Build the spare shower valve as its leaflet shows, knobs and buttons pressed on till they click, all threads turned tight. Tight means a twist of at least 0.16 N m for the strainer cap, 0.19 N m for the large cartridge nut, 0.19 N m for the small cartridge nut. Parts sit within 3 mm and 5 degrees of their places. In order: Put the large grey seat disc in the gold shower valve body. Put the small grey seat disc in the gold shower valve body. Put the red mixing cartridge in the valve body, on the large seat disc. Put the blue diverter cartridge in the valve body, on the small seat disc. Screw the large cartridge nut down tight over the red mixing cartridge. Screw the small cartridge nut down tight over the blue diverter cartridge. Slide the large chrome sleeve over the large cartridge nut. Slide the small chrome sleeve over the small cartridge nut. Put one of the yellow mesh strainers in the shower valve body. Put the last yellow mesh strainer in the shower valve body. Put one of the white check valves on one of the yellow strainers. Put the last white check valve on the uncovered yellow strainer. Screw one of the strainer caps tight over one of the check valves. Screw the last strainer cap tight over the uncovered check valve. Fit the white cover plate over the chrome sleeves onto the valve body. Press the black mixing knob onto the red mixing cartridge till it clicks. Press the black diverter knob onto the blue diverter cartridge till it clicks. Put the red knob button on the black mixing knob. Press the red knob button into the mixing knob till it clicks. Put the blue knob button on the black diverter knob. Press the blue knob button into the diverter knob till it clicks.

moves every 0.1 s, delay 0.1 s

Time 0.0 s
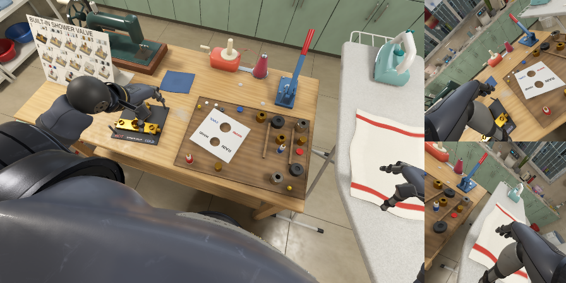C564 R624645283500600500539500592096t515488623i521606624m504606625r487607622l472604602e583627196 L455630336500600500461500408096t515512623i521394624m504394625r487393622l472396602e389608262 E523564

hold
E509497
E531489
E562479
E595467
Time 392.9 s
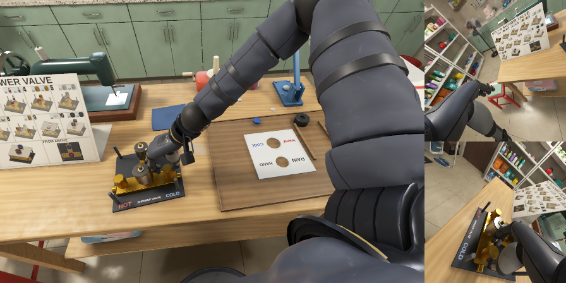C550 R466633333500600500400500496033t515522625i523570625m507571625r490541566l478540559e545528343 L370575227500600500565500424096t515512623i521394624m504394625r487393622l472396602e395584154 E470550

hold
hold
R499501500500502499500t500505500i500496500m500497501
R499502500500504500500t500507500i500495500m500496501
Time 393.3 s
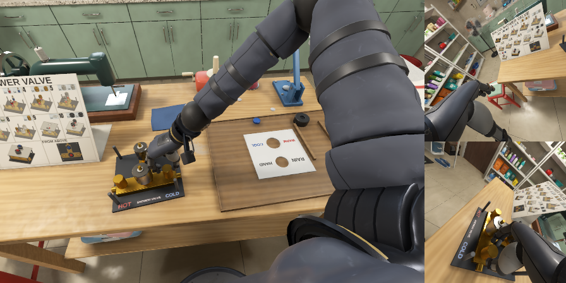C550 R465633333500600500400500495033t515523625i523570625m507571625r490541566l479539560e545528343 L370575227500600500565500424096t515512623i521394624m504394625r487393622l472396602e395584154 E470550

R500501500500504500500t500502500i500495500m500495500
R500500500500503500500i500495500m500494499e511510504
R499500500500504500500t501500499i500495500m500494499e511514504
R500501499500507500500i500497500m500495500e516520505
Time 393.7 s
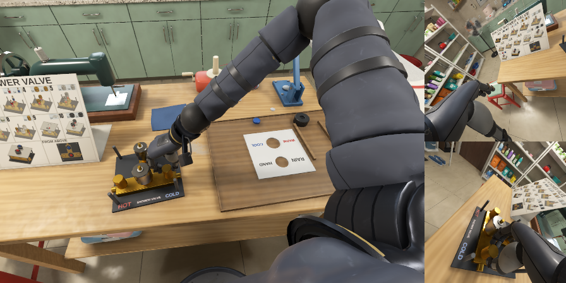C550 R465634333500600500400500501026t514524625i523565626m507565625r490541566l479539560e547532344 L370575227500600500565500424096t515512623i521394624m504394625r487393622l472396602e394584153 E470550

R501500499500516500500t502517496i499495498m499495498r500500499l500500499
R501500500500525500500t504532490i498489496m499490495r500500497l500500497
R501500501500535500500t505541484i498484494m499484492l501500497e509534505
R500500501500543500500t504538484i498483493m499482491r500500497
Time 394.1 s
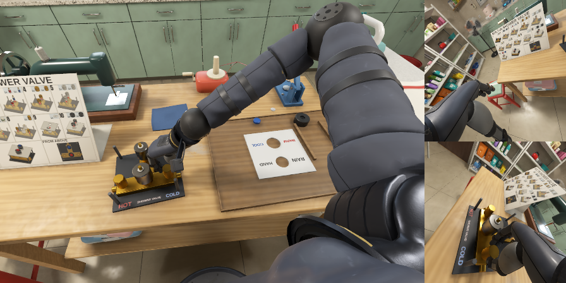C550 R465634333500600500403500523023t515526624i523562625m506564626r490541565l479539559e555544347 L370575227500600500565500424096t515512623i521394624m504394625r487393622l472396602e395584154 E470550

R499500501500547500500t503533487i498485494m499483492r500500497l501501497e477523503
R499500501501548500500t504536485i497483494m499481491
R499500501501547500500i496484494r500500497l500500498e458513500
R499500501500547500500t506536485r500501497l500500498
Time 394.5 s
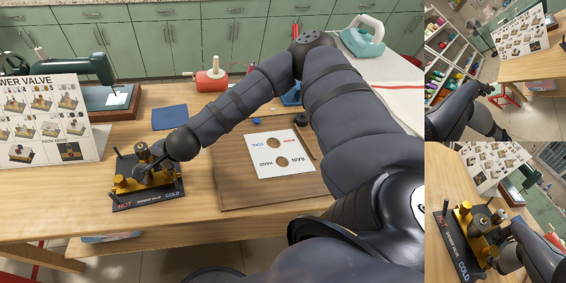C550 R465634333500600499432500573021t513527624i525562625m507564625r490540561l479539555e548555348 L370575227500600500565500424096t515512623i521394624m504394625r487393622l472396602e394584154 E470550

R500500501500547499500t507537484l500500498e456510495
R500500501500547499500e458508493
R500500501500547499500t507537484r500501498l500501499
R500500500500547499500e467509491
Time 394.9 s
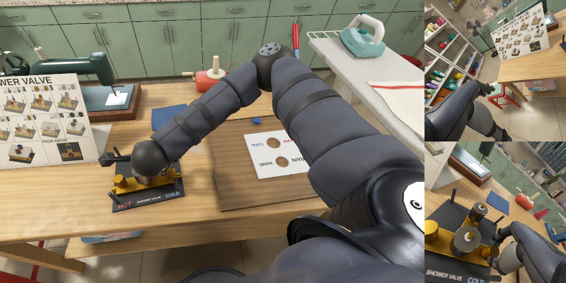C550 R465634334499600500505500600021t513527624i523562625m508565625r490541558l479540553e531560346 L370575227500600500565500424096t515512623i521394624m504394625r487393622l472396602e395584154 E470550

R500500500500547499500e466492490
R500500500500544499500t508536485r499501499l500501499e472487491
R500500499500528499500
hold
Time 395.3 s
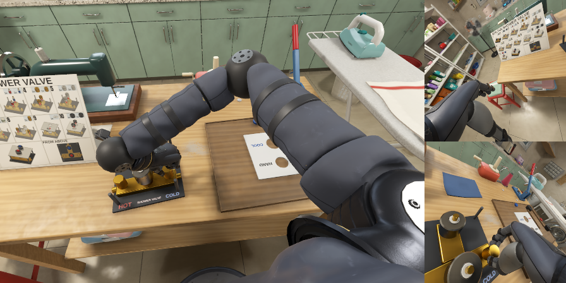C550 R465635334500600500568500574021t513527624i523562625m508565625r490542557l478541552e518560342 L370576227500600500565500424096t515512623i521394624m504394625r487393622l472396602e395584153 E470550

hold
hold
R499499500500494500500t504526491i499489496m498486494
R499499500500487500500t501509498i500496499m499495498
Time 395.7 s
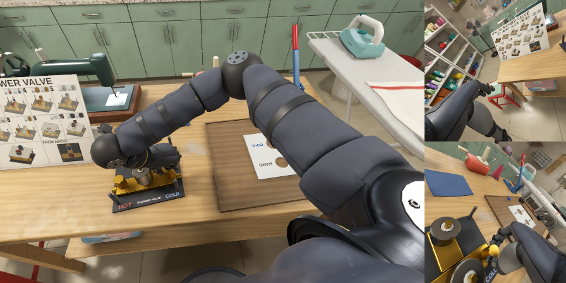C550 R465635334500600500574500568021t515527624i523562625m508565625r490543556l478541551e516561342 L370576227500600500565500424096t515512623i521394624m504394625r487393622l472396602e395584153 E470550

R499499500500480501500t499499500i500501500m500501500
R499499500500474501500t499498500i499502500m501502500e509486503
R499499500500464500500t499497500i499503500m501503500
R500499500500457500500t500496500i500503500m501503500
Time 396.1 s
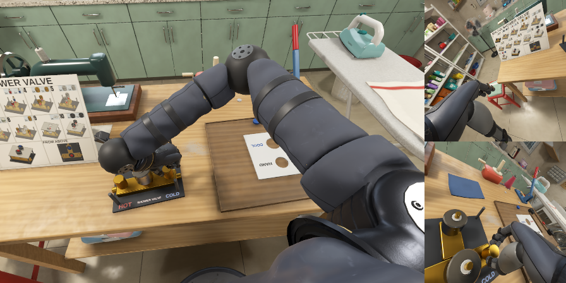C550 R465634334500600500552500585026t516525625i524565626m508567626r490543556l478541551e519557343 L370575227500600500565500424096t515512623i521394624m504394625r487393622l472396602e395584153 E470550

R500500500500454500500t500496500i500505500m499504500r500499502l500499501e527483507
R501500500500453500500t500499500m498502500r500498506l501498505
R501500499500453500500r500498506l500499504e536484506
R501500499500453500500r500500502l500499503
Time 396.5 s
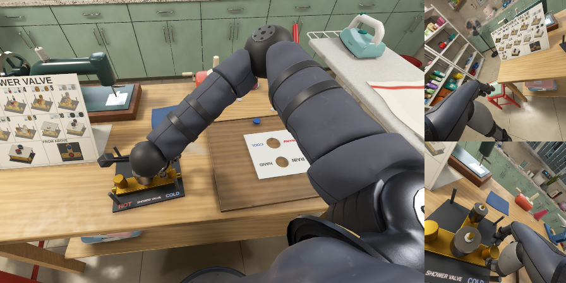C550 R465634334500600500487500599034t515522625i523570626m507571626r490541559l478540553e530550346 L370575227500600500565500424096t515512623i521394624m504394625r487393622l472396602e395584154 E470550

R500500500499453500500r500500502l500500502
R501500500499453500500t500501500r500501503e543497501
R501500500499453501500l501500502e544504500
R501500500499454501500r500500502
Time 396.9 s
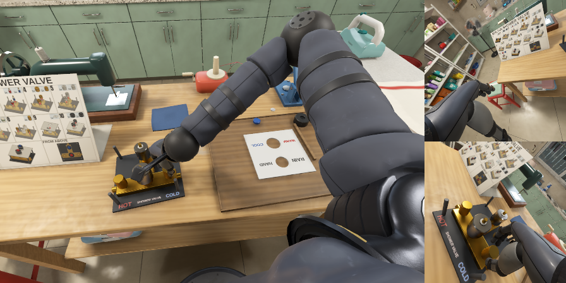C550 R465634333501600500426501567033t515522625i523570626m506571626r490541563l478539557e547545347 L370575227500600500565500424096t515512623i521394624m504394625r487393622l472396602e395584154 E470550

R500500500499456501500l501500502
R499500500499459501500r500499501e477452490
R499499502500472501500
R499497504500489501500
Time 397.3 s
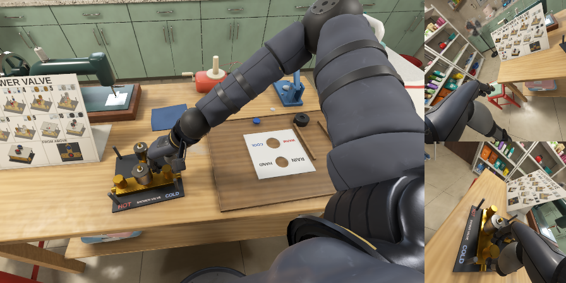C550 R465634332501600500400501506033t516523625i523570626m506571626r490541565l479539559e549535345 L370575227500600500565500424096t515512623i521394624m504394625r487393622l472396602e394584153 E470550

hold
R501500501500500500500
hold
Rt499502500i500499500m500498500
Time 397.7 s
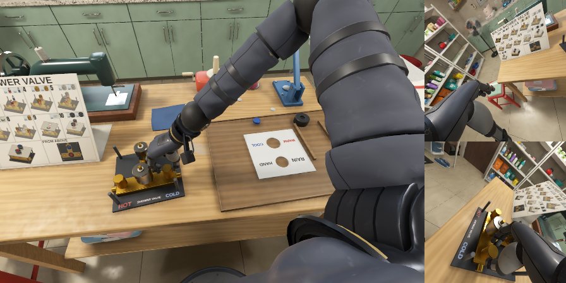C550 R465633333500600500400500496033t516523625i523570626m506571626r490540566l479539559e545529343 L370575227500600500565500424096t515512623i521394624m504394625r487393622l472396602e395584154 E470550

R499501499500501500500t499506500i500494500m500494500e504505502
R500501500500503500500t500503500m500494500e510512504
R500501500500504500500t500501500i500494500m500494500e512513505
R500500501500504500500i500494499m500494499e511512504
